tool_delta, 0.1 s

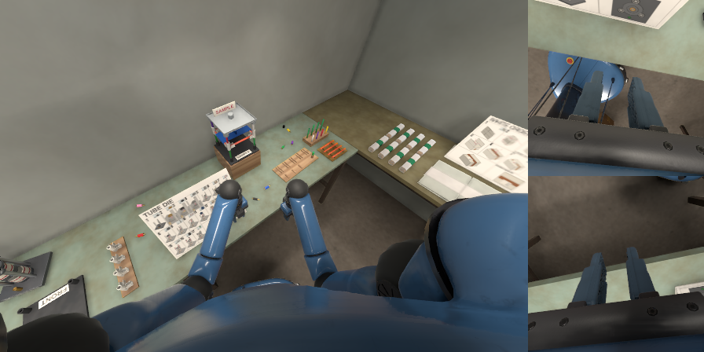R 117 757 331, 0 100 0, -83 0 -56, 28. L -118 745 321, 0 100 0, 78 0 62, 33. Base. Camera 901, 0 81 59, 100 0 0

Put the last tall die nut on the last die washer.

R500501500500500500500 L500499500500500500500 B519491487
